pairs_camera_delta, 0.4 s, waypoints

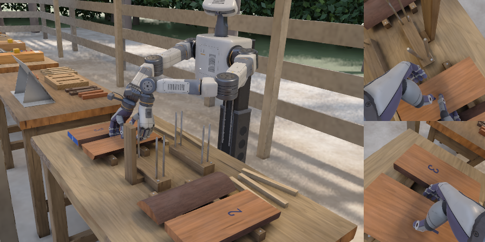R -298 70 1536, -1 100 -6, -65 4 76, 74, tips 15 2 124, 21 91 125, 4 91 125, -12 92 122, -27 92 108. L -211 49 1450, -56 59 58, -43 -81 40, 47, tips 15 -16 124, 21 -77 126, 4 -78 125, -12 -79 122, -27 -80 109. Base. Camera 688, 3 -93 -35

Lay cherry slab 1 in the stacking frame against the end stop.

R: position x=-19 y=-6 z=+22 rotation rx=+0.0 ry=-0.4 rz=-0.1 grip=+1 thumb thumb_x=+0 thumb_y=+0 thumb_z=+0 index index_x=+0 index_y=+0 index_z=+0 middle middle_x=+0 middle_y=+0 middle_z=+0 ring ring_x=+0 ring_y=+0 ring_z=+0 little little_x=+0 little_y=+1 little_z=+0 | L: position x=-19 y=+9 z=-2 rotation rx=-3.4 ry=+1.2 rz=-2.3 thumb thumb_x=+0 thumb_y=+0 thumb_z=+0 index index_x=+0 index_y=+0 index_z=+0 middle middle_x=+0 middle_y=+0 middle_z=+0 ring ring_x=+0 ring_y=+0 ring_z=+0 little little_x=+0 little_y=-1 little_z=+0
